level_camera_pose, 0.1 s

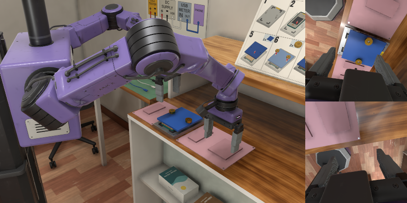R 207 538 759, 0 100 0, 64 0 -77, 94. L 54 508 1036, 0 100 0, 65 0 76, 94. Base. Camera 654, -1 46 89, 100 2 0
R552635440500600500564500423094 L513627509500600500565500576094 B500500500

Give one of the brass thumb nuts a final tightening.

done
